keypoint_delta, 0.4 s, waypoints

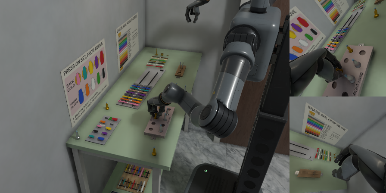R 295 438 1566, 1 100 0, -75 0 66, 22, tips 17 28 124, 25 66 125, 6 66 124, -13 40 66. L 57 753 1003, -5 100 1, 64 4 -77, 4, tips 16 -36 123, 24 -56 125, 6 -56 125, -14 -42 57. Base. Camera 790, 0 54 84, 100 0 0

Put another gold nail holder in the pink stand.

R499500500504500497497500503t500499500i500500500m500500500r500500500 L500499500504500495496500505t500504500i500497500m500496500r500501501 B500500500
